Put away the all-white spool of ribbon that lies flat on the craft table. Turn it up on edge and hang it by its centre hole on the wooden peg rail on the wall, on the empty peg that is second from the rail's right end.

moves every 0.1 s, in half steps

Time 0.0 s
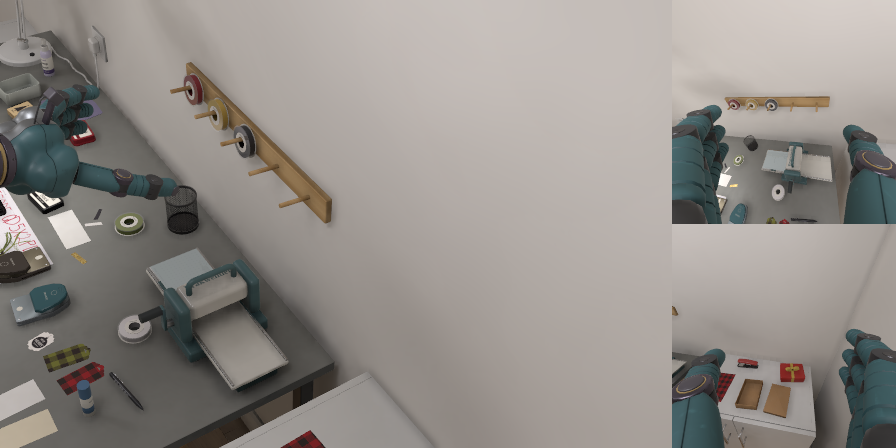C540 R517738359574523564567492426202t500381732i537616735m500616735r463616735e414632245 L414729564559539571571516431202t500620732i537383734m500383734r463383734e381595457

R496496498 L496496498t500499500i500501500m500501500r500501500
L494506502500502500500t500494500i500506500m500506500r500506500
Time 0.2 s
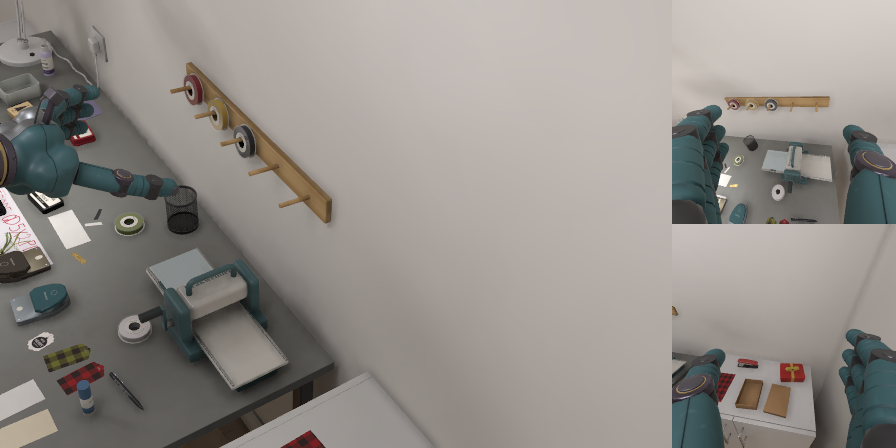C540 R517738359574523564567492426202t500381732i537616735m500616735r463616735e414632245 L414729564559539570571516431202t500619732i537384735m500384735r463384735e380595457

L490520510499504503500t500488500i500512500m500512500r500512500
L485542520501508504500t500489500i500512500m500512500r500512500
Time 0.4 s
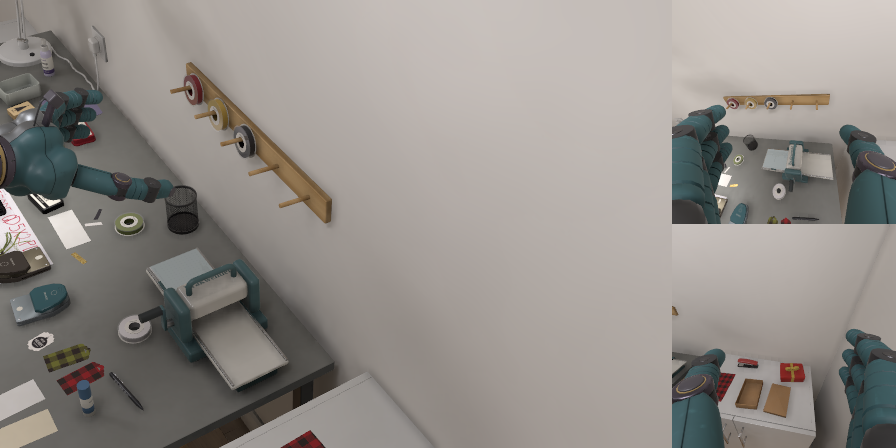C540 R517738359573523564567492426202t500381732i537616735m500616735r463616735e414632245 L413732565560540569569517430190t500611732i537393735m500393735r463393735e381597460

L482558527499510506500t500490500i500511500m500511500r500511500
L477574533498514508500t500493500i500511500m500511500r500511500
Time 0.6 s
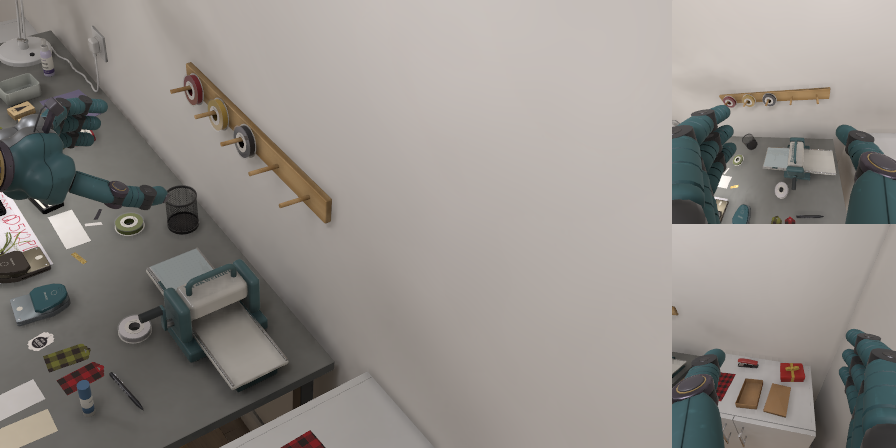C540 R517738359573523564567492426202t500381732i537616735m500616735r463616735e414632245 L412739568562542566566518427178t500606732i537399735m500399735r463399735e382601469

L474586537500518510500t500494500i500511500m500511500r500511500
L474592537498520511500t500494500i500511500m500511500r500511500
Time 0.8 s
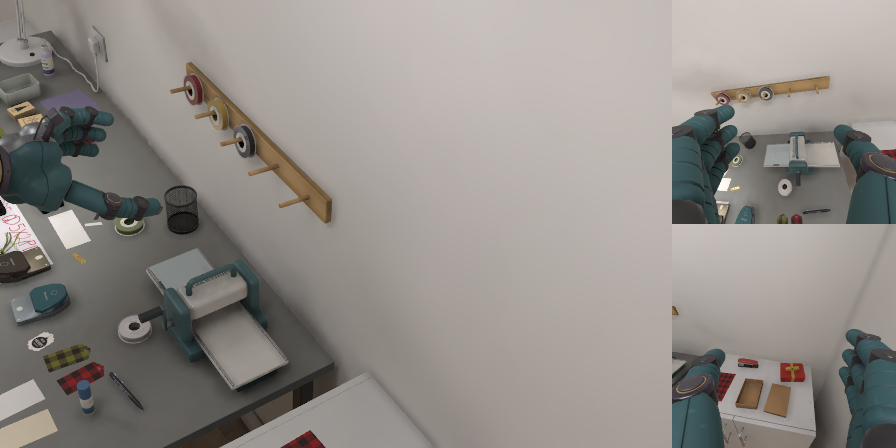C540 R517738359573523564567492426202t500381732i537616735m500616735r463616735e414632245 L410749572566544561559520422167t500602733i537406735m500406735r463406735e384608481

L476594536497520514500t500493500i500511500m500511500r500511500
L477594533499522516500t500492500i500511500m500511500r500511500
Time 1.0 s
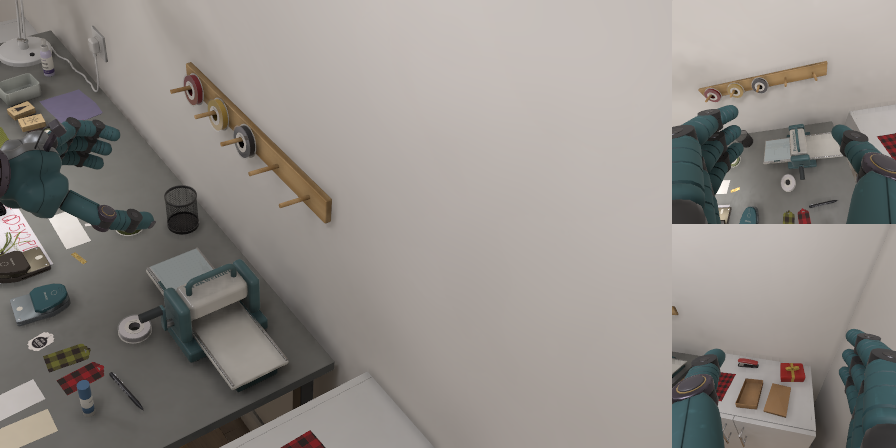C540 R517738359573523564567492426202t500381732i537616735m500616735r463616735e414632245 L407759576569548554551522417157t500598733i537413735m500413735r463413735e385616493

L477594530499522516500t500491499i500511500m500511500r500511500e499578583
L477596530499522516500t500491499i500511500m500511500r500511500
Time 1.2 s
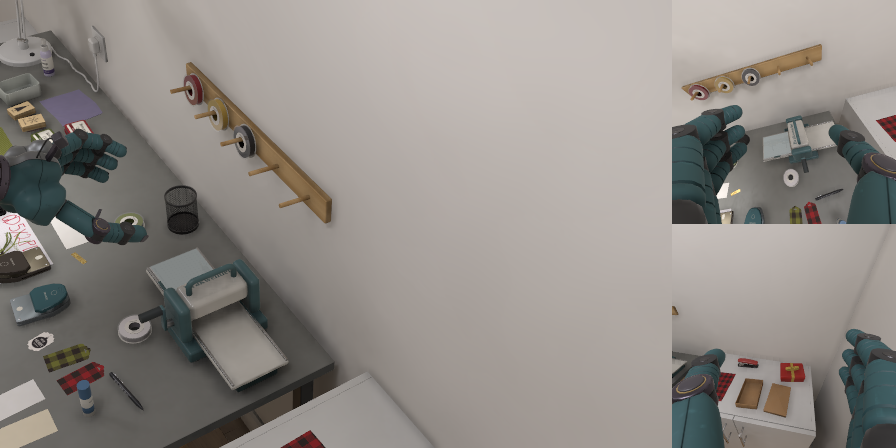C540 R517738359573523564567492426202t500381732i537616735m500616735r463616735e414632245 L405770579571552547541524412145t500593732i537420735m500420735r463420735e385625502

L480594531500524517500t500491499i500512500m500512500r500512500
L483596529499524520500t500490500i500512500m500512500r500512500
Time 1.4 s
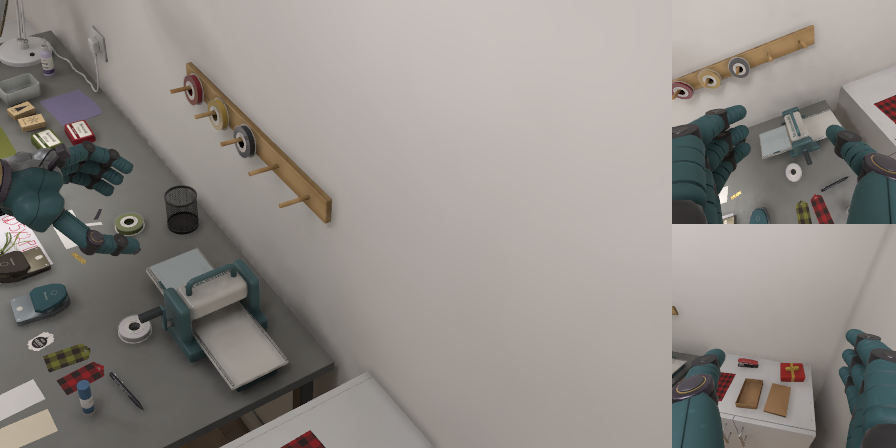C540 R517738359573523564567492426202t500381732i537616735m500616735r463616735e414632245 L404780582573556539530525408132t500588732i537427735m500427735r463427735e385634510

L482596527499524520500t500490500i500512500m500512500r500512500
L484596523500522517500t500489500i500512500m500512500r500512500
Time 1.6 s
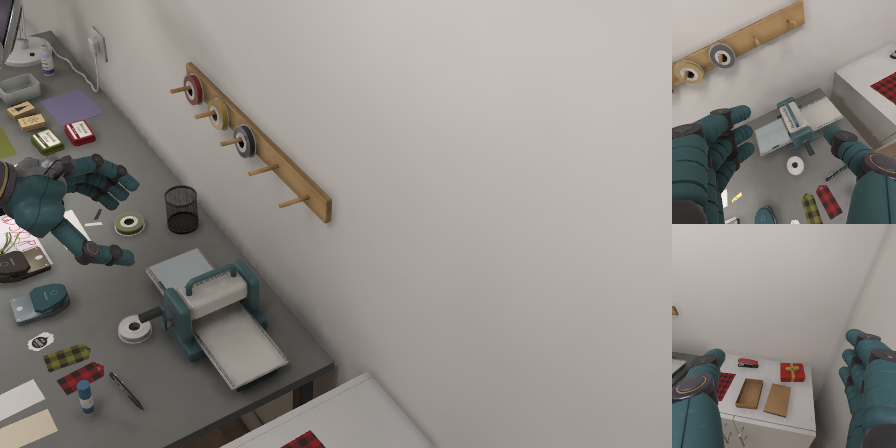C540 R517738359573523564567492426202t500381732i537616735m500616735r463616735e414632245 L402791585573561531519526405120t500582732i537434735m500434735r463434735e385643516

L484596523500522517500t500489500i500511500m500511500r500511500
L488598521501522519500t500489500i500505500m500505500r500505500
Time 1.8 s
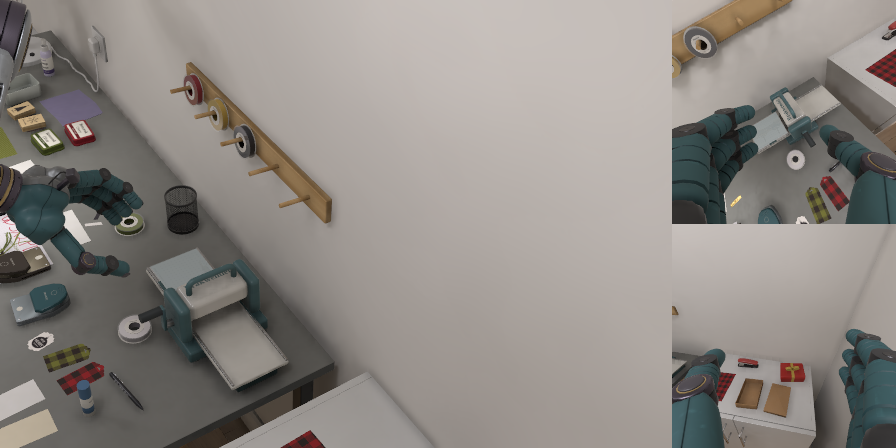C540 R517738359573523564567492426202t500381732i537616735m500616735r463616735e414632245 L401802587572565524509526404107t500576732i537441735m500441735r463441735e385652522

L489598520501522519500t500489500i500504500m500504500r500504500
L491600516500520517500t500488500
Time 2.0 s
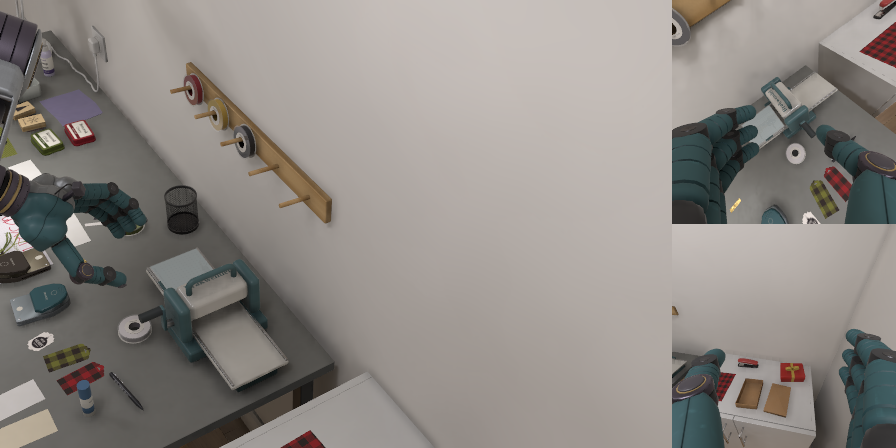C540 R517738359573523564567492426202t500381732i537616735m500616735r463616735e414632245 L400813589570570517498525403099t500570732i537442735m500442735r463442735e386661526

L491600516501518516500t500488500
L495600513501518516500t500497500i500503500m500503500r500503500
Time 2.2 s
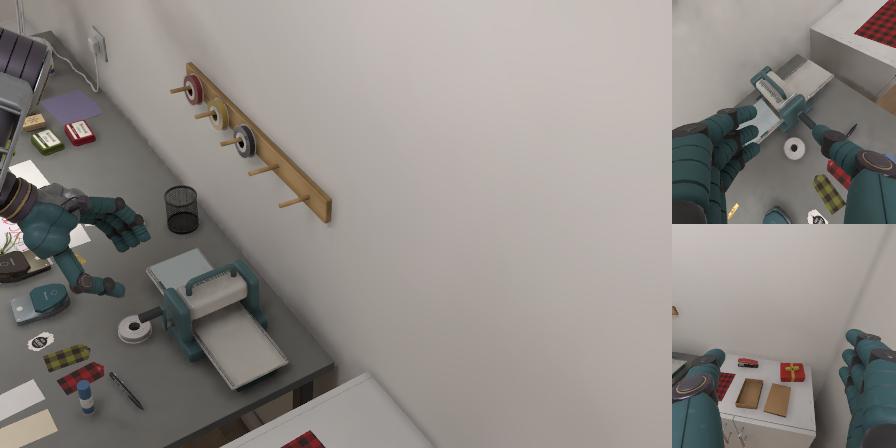C540 R517738359573523564567492426202t500381732i537616735m500616735r463616735e414632245 L399824590568573511489524404092t500563732i537443735m500443735r463443735e386671530

L495598511502516513500t500490499i500507499m500507499r500507499
L496596508503512512500t500497500i500501500m500501500r500501500
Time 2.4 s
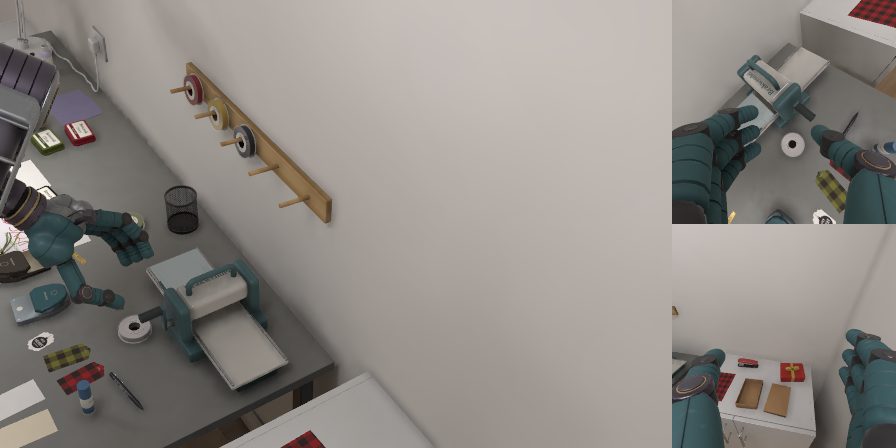C540 R517738359573523564567492426202t500381732i537616735m500616735r463616735e414632245 L398835591565576505481523405085t500560732i537447734m500447734r463447734e387681532

L496592505502508511500t500491499i500503499m500503499r500503499
L499576503502504506500t500500501i500497500m500497500r500497500
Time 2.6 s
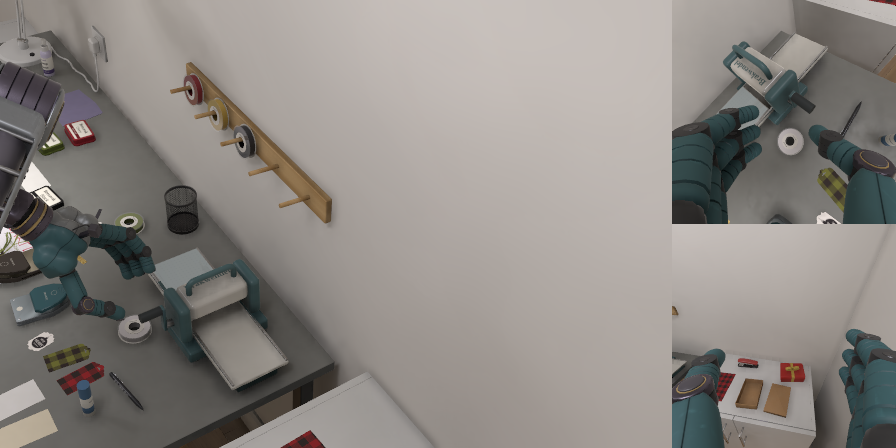C540 R517738359573523564567492426202t500381732i537616735m500616735r463616735e414632245 L398845592563577503477522405082t500557731i537447734m500447734r463447734e387689534

L498560501t500501500
L498540501
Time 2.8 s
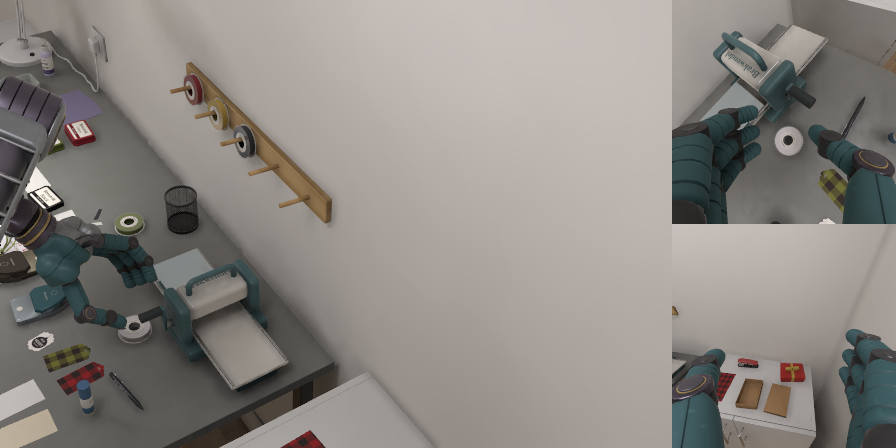C540 R517738359573523564567492426202t500381732i537616735m500616735r463616735e414632245 L398852592563578502476522405085t500558732i537445734m500445734r463445734e386696535

L497522499
L497508499
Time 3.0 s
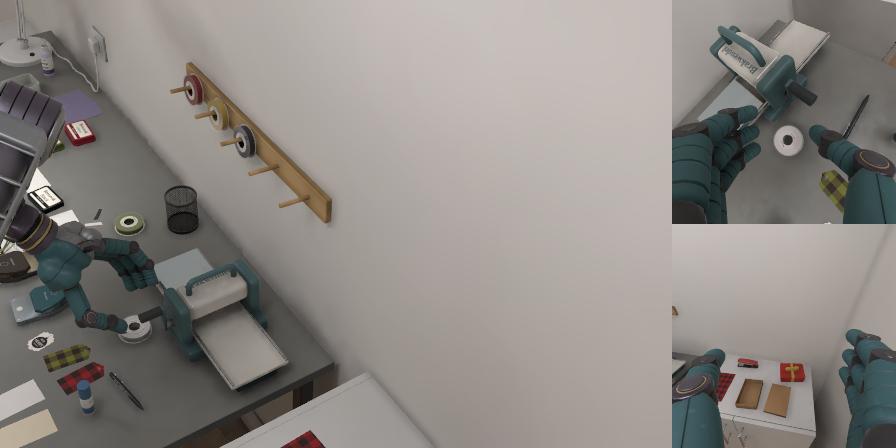C540 R517738359573523564567492426202t500381732i537616735m500616735r463616735e414632245 L398854592563578503477523405086t500559732i537444734m500444734r463444734e386698535

hold
hold
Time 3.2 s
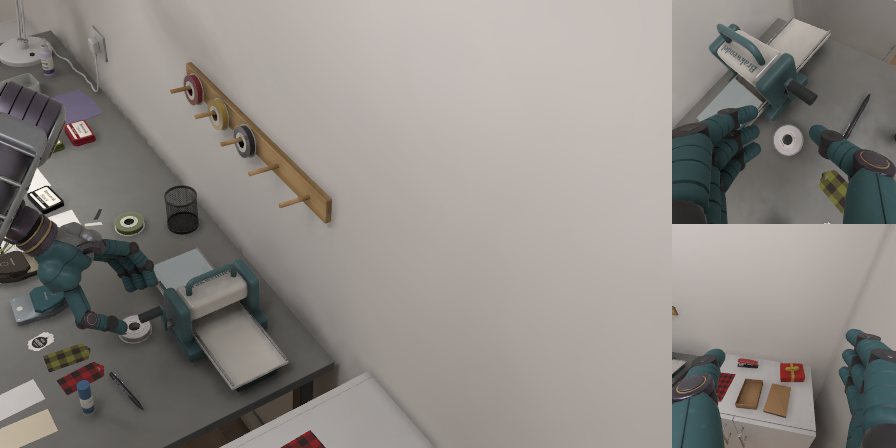C540 R517738359573523564567492426202t500381732i537616735m500616735r463616735e414632245 L398854592563578504477523405086t500559732i537444734m500444734r463444734e386698535

hold
hold
hold
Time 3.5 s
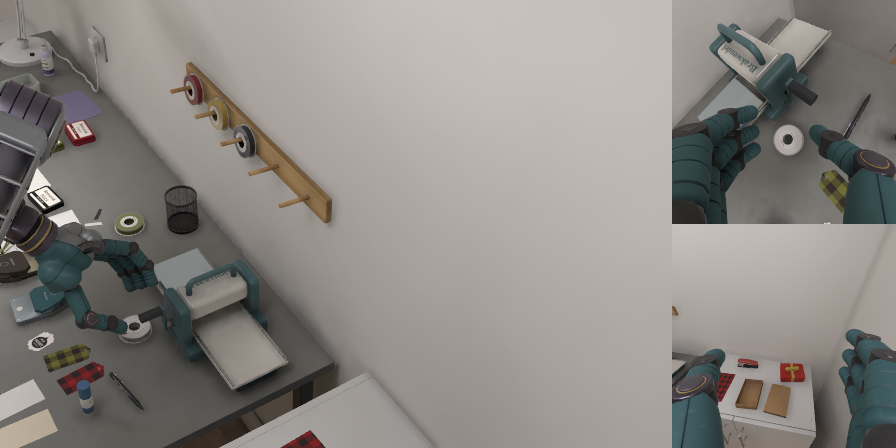C540 R517738359573523564567492426202t500381732i537616735m500616735r463616735e414632245 L398854592563578504478523405086t500559732i537444734m500444734r463444734e386698535

hold
L496494498
L496492498
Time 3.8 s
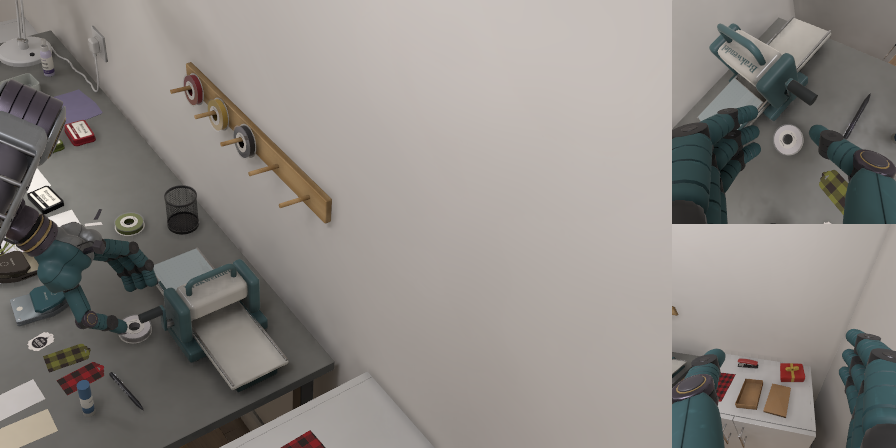C540 R517738359573523564567492426202t500381732i537616735m500616735r463616735e414632245 L398854592562578504478523405086t500559732i537444734m500444734r463444734e386698535

hold
hold
hold
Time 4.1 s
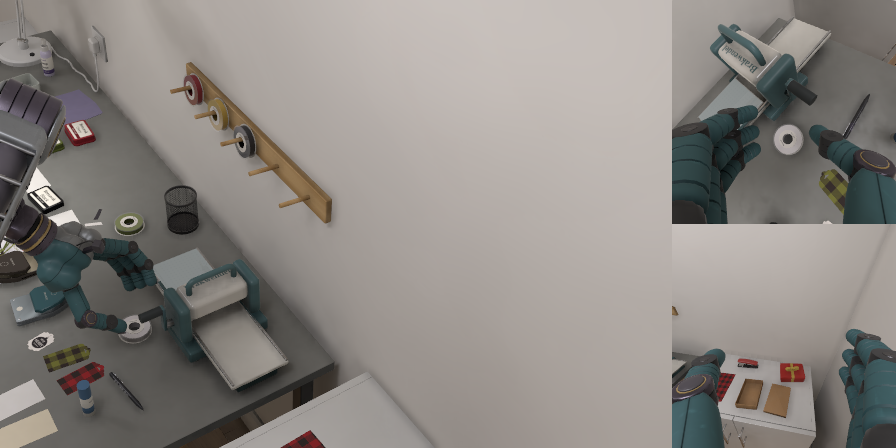C540 R517738359573523564567492426202t500381732i537616735m500616735r463616735e414632245 L398853592562578504478523405086t500559732i537444734m500444734r463444734e386697535

L504510502
L511524505
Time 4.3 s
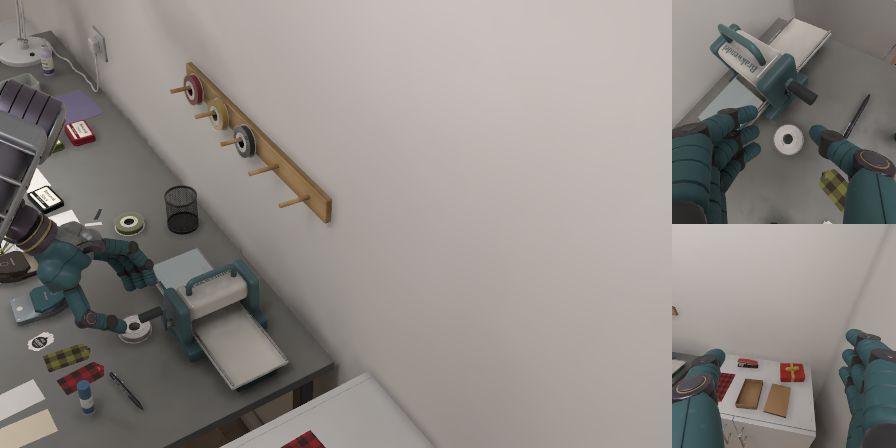C540 R517738359573523564567492426202t500381732i537616735m500616735r463616735e414632245 L398854592562578504478523405086t500559732i537444734m500444734r463444734e386698535

L512540504503500501500
L508546504e506544501
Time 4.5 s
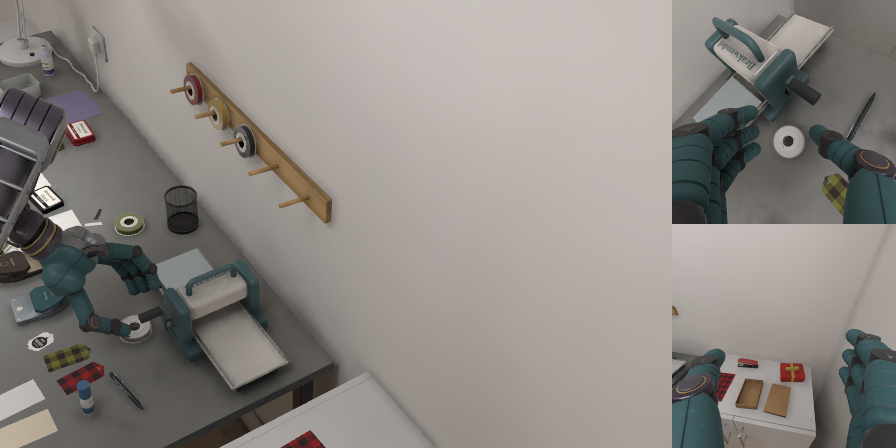C540 R517738359573523564567492426202t500381732i537616735m500616735r463616735e414632245 L400859593562578504477523405086t500559732i537444734m500444734r463444734e386702536

L503544501
L500534500
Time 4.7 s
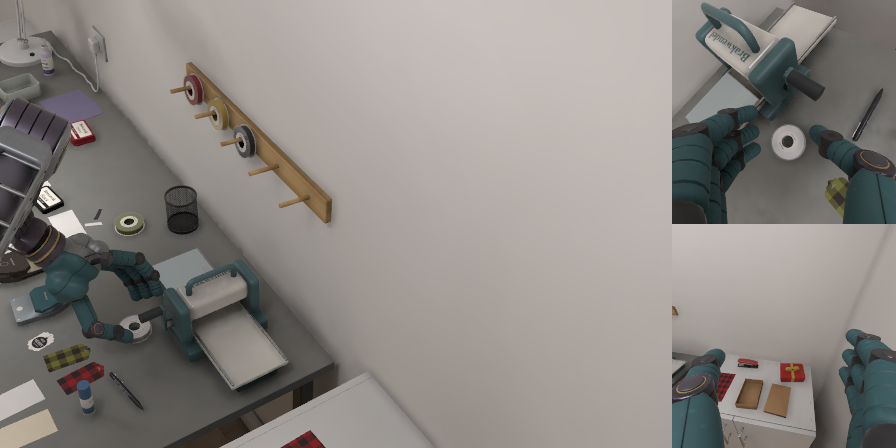C540 R517738359573523564567492426202t500381732i537616735m500616735r463616735e414632245 L401864593562578504477523406086t500559732i537444734m500444734r463444734e386707536

L499522498
L499512498
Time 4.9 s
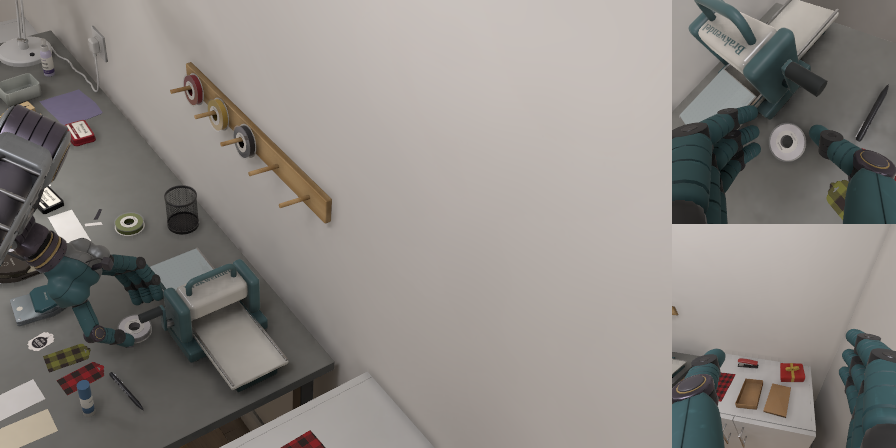C540 R517738359573523564567492426202t500381732i537616735m500616735r463616735e414632245 L401867594562578504477524406086t500559732i537444734m500444734r463444734e386710536

hold
hold
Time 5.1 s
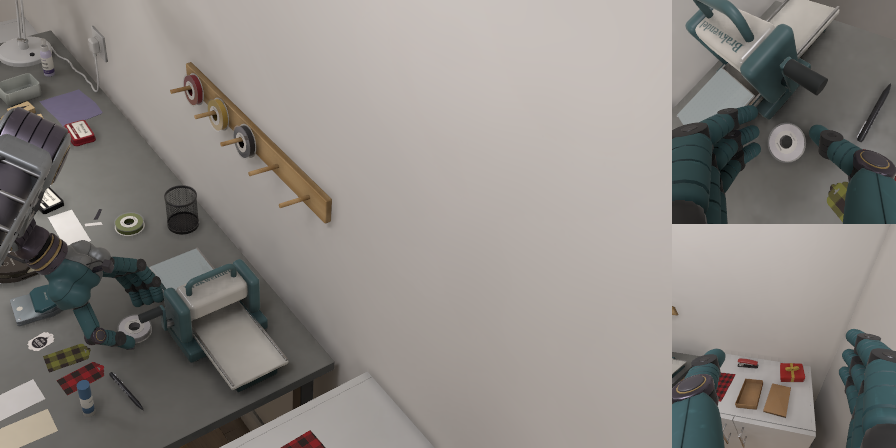C540 R517738359573523564567492426202t500381732i537616735m500616735r463616735e414632245 L401868593562578505477524406086t500559732i537444734m500444734r463444734e386711536

hold
L497498499t500495500i500505500m500505500r500505500
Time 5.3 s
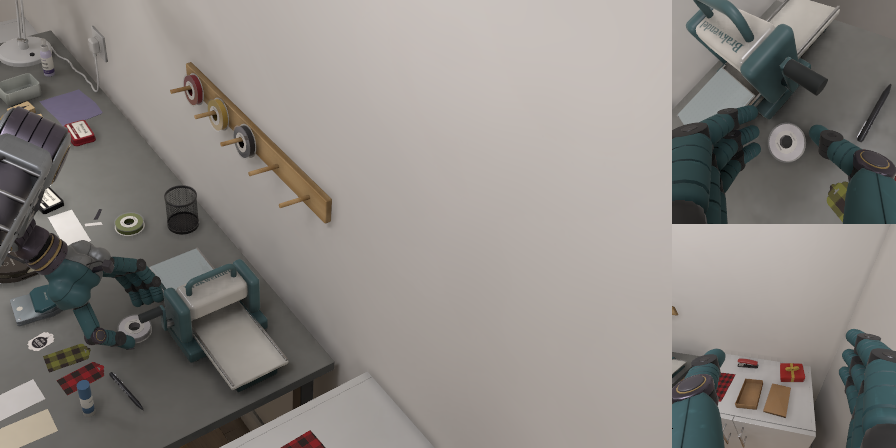C540 R517738359573523564567492426202t500381732i537616735m500616735r463616735e414632245 L401868593562578505477524406086t500559732i537444734m500444734r463444734e386710536

L499504498
L499508498
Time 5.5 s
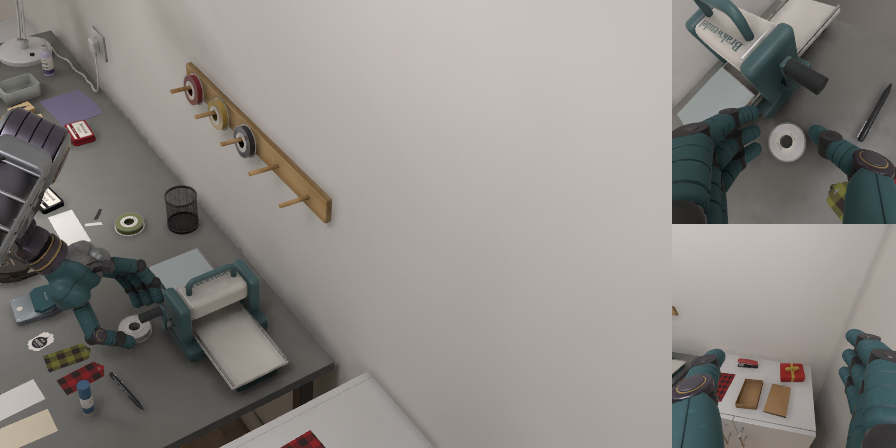C540 R517738359573523564567492426202t500381732i537616735m500616735r463616735e414632245 L401868594562578505477524406081t500556732i537447734m500447734r463447734e386711536

L499508498t500499500i500500501m500500501r500500501
L497506499t500497500i500501500m500501500r500501500
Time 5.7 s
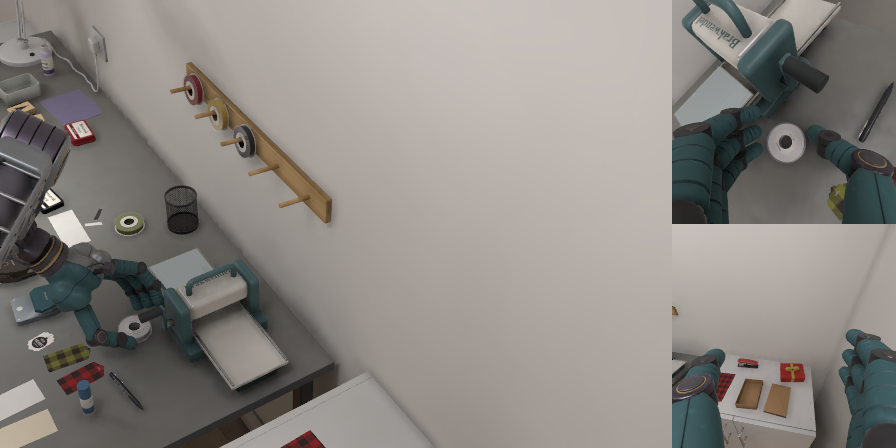C540 R517738359573523564567492426202t500381732i537616735m500616735r463616735e414632245 L401870594562578505477524406078t500555732i537448734m500448734r463448734e385712536

L497506499t500498500i500502500m500502500r500502500
L497506499500498500500i500502500m500502500r500502500
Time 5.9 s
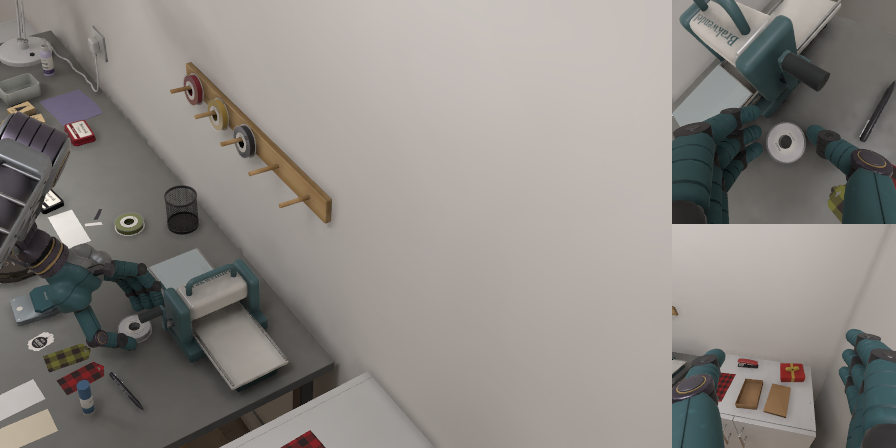C540 R517738359573523564567492426202t500381732i537616735m500616735r463616735e414632245 L401871594562578505477524406077t500554732i537449735m500449735r463449735e385713536

L499506498t500495500i500503500m500503500r500503500
L499496498500500500500t500499500i500501500m500501500r500501500
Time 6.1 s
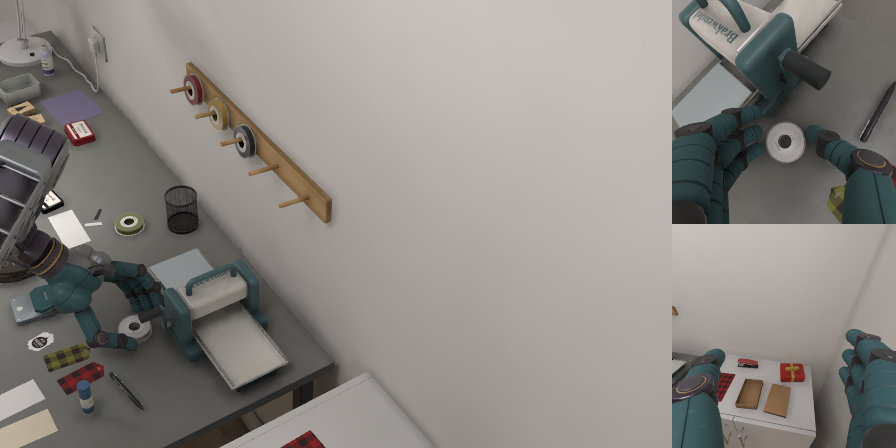C540 R517738359573523564567492426202t500381732i537616735m500616735r463616735e414632245 L401871594562578505478523405074t500553732i537450735m500450735r463450735e385714536

Lt500496500i500502500m500502500r500502500
Lt500495499i500503499m500503499r500503499
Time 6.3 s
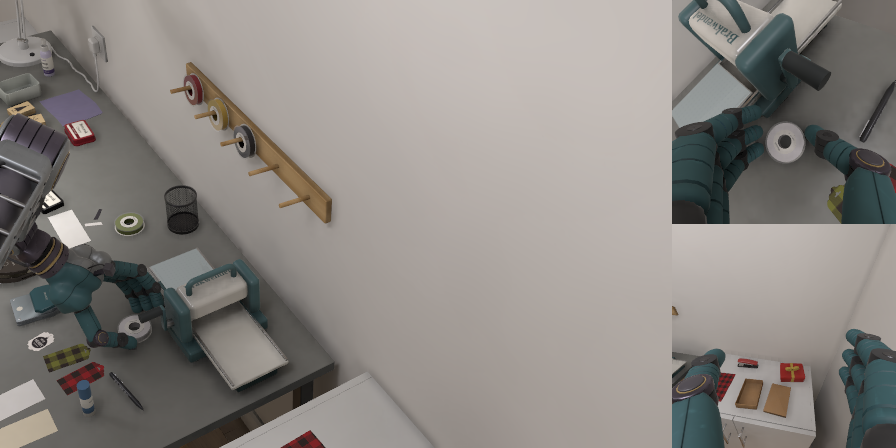C540 R517738359573523564567492426202t500381732i537616735m500616735r463616735e414632245 L401871594562578504478523405072t500551732i537451735m500451735r463451735e385713536

hold
Li500502500m500502500r500502500
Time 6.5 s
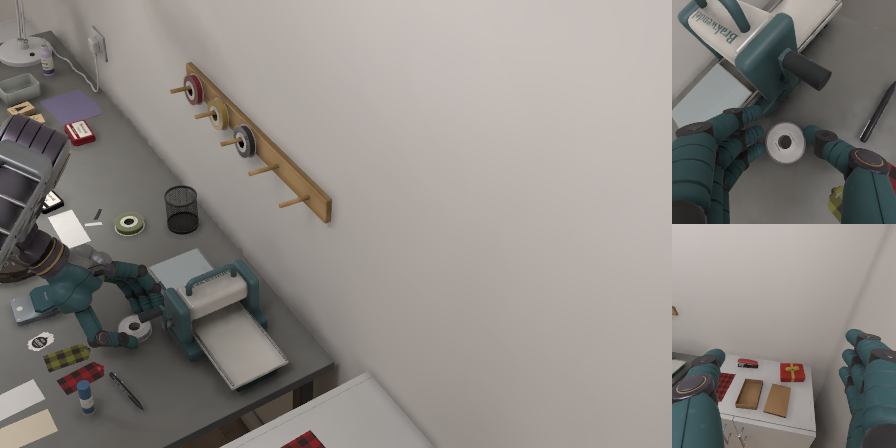C540 R517738359573523564567492426202t500381732i537616735m500616735r463616735e414632245 L401871594562578504478523405067t500548731i537453734m500453734r463453734e385713536

hold
Lt500499501i500502501m500502501r500502501
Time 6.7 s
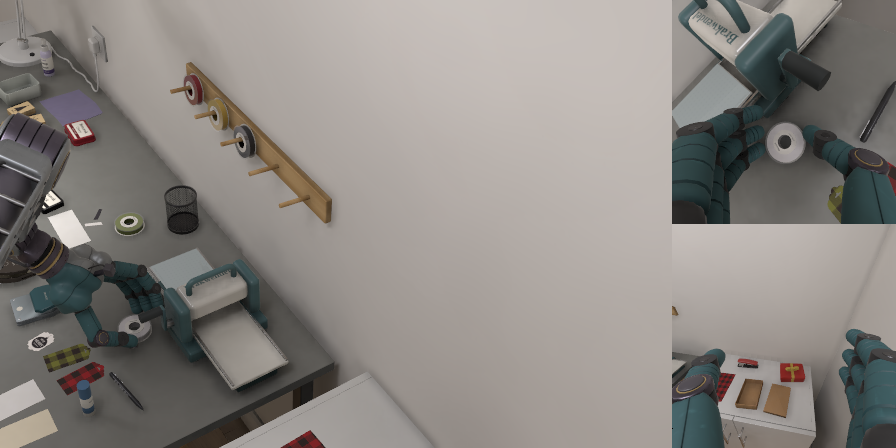C540 R517738359573523564567492426202t500381732i537616735m500616735r463616735e414632245 L401871594562578505478523405065t500547731i537453734m500453734r463453734e385713536

L497500499t500497501i500504500m500504500r500504500
L497502499i500505500m500505500r500505500
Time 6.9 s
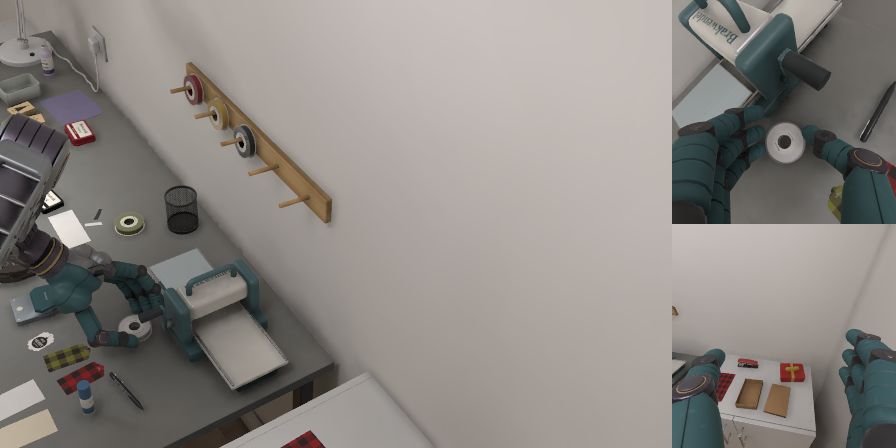C540 R517738359573523564567492426202t500381732i537616735m500616735r463616735e414632245 L401871594562578505478523405063t500546731i537455735m500455735r463455735e385713536

Lt500501500i500505500m500505500r500505500
Li500505500m500505500r500499500
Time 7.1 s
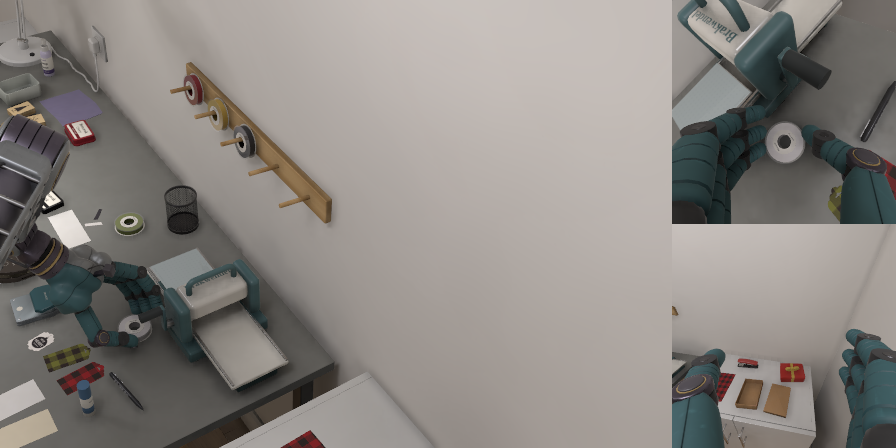C540 R517738359573523564567492426202t500381732i537616735m500616735r463616735e414632245 L401871594562578505478523405059t500546732i537459734m500459734r463456735e385714536

L499500498t500499500i500499500m500499500r500501500
Lt500496500i500499500m500499500
Lt500494499i500500499m500500499r500504499
hold
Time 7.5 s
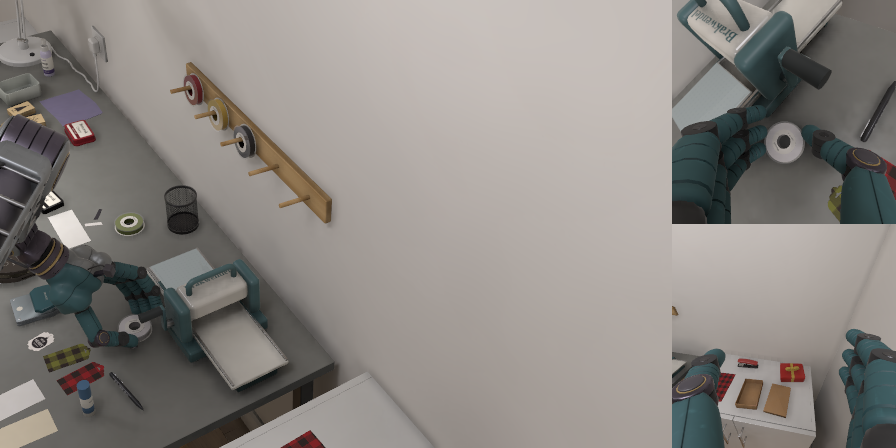C540 R517738359573523564567492426202t500381732i537616735m500616735r463616735e414632245 L401872594562578505478523405057t500545731i537459734m500459734r463454735e385714536

Li500502500m500502500r500505499
hold
L499496498
L496486498
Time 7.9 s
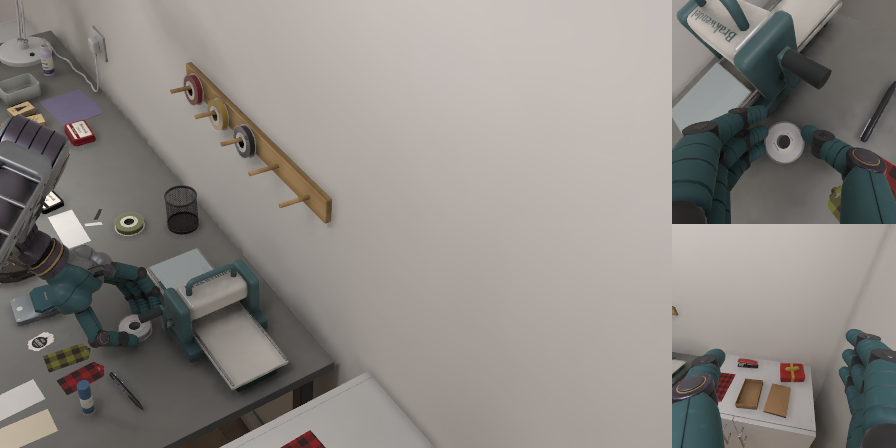C540 R517738359573523564567492426202t500381732i537616735m500616735r463616735e414632245 L401872594562578505478523405055t500544731i537460734m500460734r463454735e385714536

L496472498
L494450499502500499500
